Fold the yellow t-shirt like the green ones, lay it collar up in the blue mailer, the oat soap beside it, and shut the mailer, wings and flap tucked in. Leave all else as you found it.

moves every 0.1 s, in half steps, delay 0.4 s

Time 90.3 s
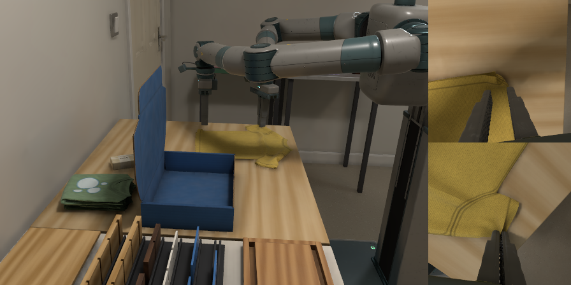C522 R554637637500600500455500589003e572553717 L497630619500600500498500600026e539556544

L502508498500500500497
L502500498500500500508
hold
L502498498
hold
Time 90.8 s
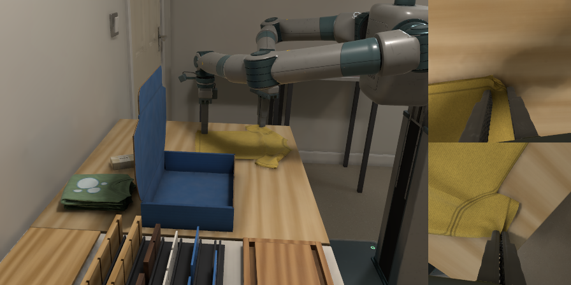C522 R554637636500600500455500589003e572553717 L497638619500600500498500600026e540561546

hold
hold
hold
hold
L502498496
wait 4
L504500498
hold
L504502498
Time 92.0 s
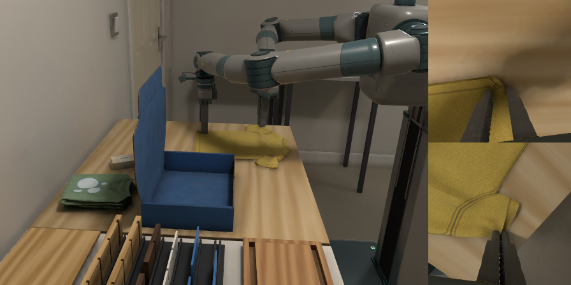C522 R554637636500600500455500589003e572553717 L497638619500600500498500600024e540561546

hold
L502502498
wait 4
L502502496500500500495
L504502494
L503502492502500500494
hold
L501502492502500500496
L501504492500500500500
L503502492500500500495
